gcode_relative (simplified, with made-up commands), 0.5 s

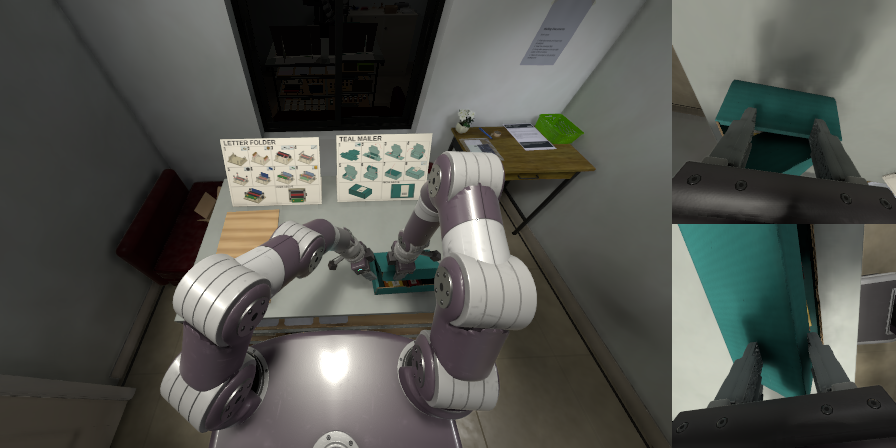R 386 -221 120, 12 -2 -99, -99 -3 -12, 51. L 413 -142 72, 1 -48 -88, 100 3 0, 60. Base. Camera 14 -3 866, 61 -2 -80, -4 -100 0

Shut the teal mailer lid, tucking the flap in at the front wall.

T1 G91 G1 X-11.4 Y0.5 Z-19.0 A-0.2 B-3.5 C-0.2 S49.8
T2 G91 G1 X-0.3 Y-0.2 Z0.1 A0.0 B0.0 C0.0 S60.3
